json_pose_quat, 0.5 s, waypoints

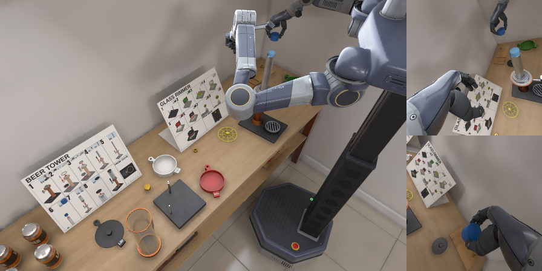R 471 -421 415, 0 0 -100, 97 25 0, 36, tips 15 20 124, 24 71 125, 6 71 125, -11 43 56, -22 42 51. L 499 14 532, 0 0 -100, -56 83 0, 46, tips 15 -16 124, 24 -77 126, 7 -78 126, -10 -40 66, -22 -39 60. Base. Camera 118 974 1196, 32 -57 -76, -87 -50 0
{"right": {"position": [0.471, -0.421, 0.415], "rotation": [0.001, 0.613, 0.790, 0.000], "gripper": 0.036, "thumb": [0.015, 0.020, 0.124], "index": [0.024, 0.071, 0.125], "middle": [0.006, 0.071, 0.125], "ring": [-0.011, 0.043, 0.056], "little": [-0.022, 0.042, 0.051]}, "left": {"position": [0.499, 0.014, 0.532], "rotation": [0.001, 0.294, -0.956, 0.001], "gripper": 0.046, "thumb": [0.015, -0.016, 0.124], "index": [0.024, -0.077, 0.126], "middle": [0.007, -0.078, 0.126], "ring": [-0.010, -0.040, 0.066], "little": [-0.022, -0.039, 0.060]}, "base": [0.000, 0.000, 0.000]}

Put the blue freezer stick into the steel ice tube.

{"right": {"position": [0.438, -0.291, 0.485], "rotation": [0.001, 0.368, 0.930, -0.001], "gripper": 0.021, "thumb": [0.019, 0.061, 0.108], "index": [0.021, 0.049, 0.118], "middle": [0.006, 0.051, 0.117], "ring": [-0.011, 0.044, 0.055], "little": [-0.021, 0.041, 0.052]}, "left": {"position": [0.502, 0.022, 0.532], "rotation": [-0.003, 0.297, -0.955, -0.002], "index": [0.024, -0.077, 0.125], "ring": [-0.010, -0.041, 0.066], "little": [-0.021, -0.039, 0.059]}}
